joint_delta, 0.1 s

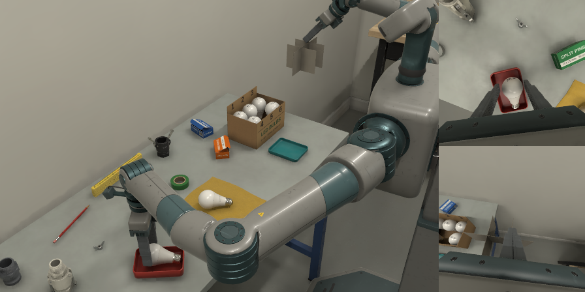R joints -11 90 38 127 79 -83 43, 523 -513 285, 64 -8 -77, -12 -99 0, 0. L joints 82 73 -84 97 -93 88 -129, 548 532 50, 0 0 -100, 45 -89 0, 68. Torso joints 675. Base. Camera -82 1171 993, 43 -70 -57, -86 -50 -3

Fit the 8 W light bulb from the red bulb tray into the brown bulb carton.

L495499499499497493500500 B500500500
